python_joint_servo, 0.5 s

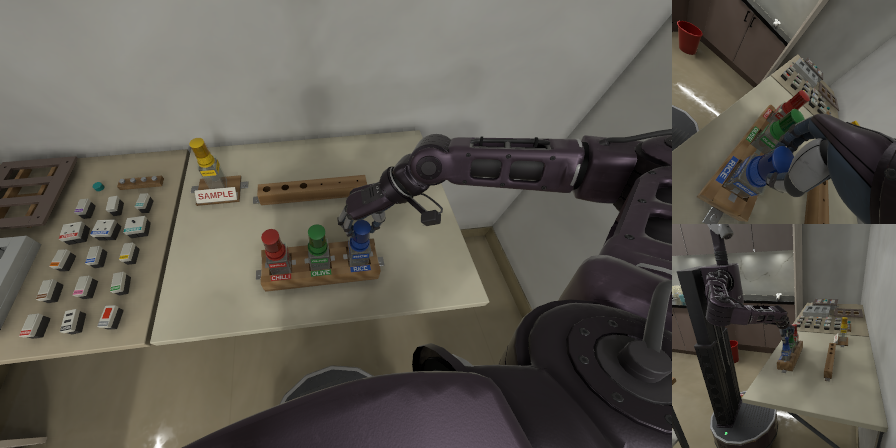R joints 71 70 -93 119 94 -42 -35, 385 -167 166, 1 0 -100, 26 97 1, 26, tips 12 18 104, 21 57 105, 5 57 104, -9 36 47, -18 35 43. Torso joints 775. Base. Head -19 58. Camera 113 -24 662, 51 -17 -84, -32 -95 0
arm.servo_j([1.235, 1.218, -1.631, 2.073, 1.648, -0.725, -0.618])
arm.gripper.move(0.026)
arm.move_thumb(0.012, 0.018, 0.104)
arm.move_index(0.021, 0.057, 0.105)
arm.move_middle(0.005, 0.057, 0.104)
arm.move_ring(-0.009, 0.036, 0.047)
arm.move_little(-0.018, 0.035, 0.043)
torso.move(0.775)
base.move(0.000, 0.000, 0.000)
head.move(-0.325, 1.004)

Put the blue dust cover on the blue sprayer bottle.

arm.servo_j([1.229, 1.217, -1.634, 2.069, 1.648, -0.729, -0.623])
arm.gripper.move(0.011)
arm.move_thumb(0.016, 0.051, 0.092)
arm.move_index(0.018, 0.040, 0.099)
arm.move_middle(0.005, 0.043, 0.098)
arm.move_ring(-0.009, 0.037, 0.047)
torso.move(0.774)
head.move(-0.323, 1.005)
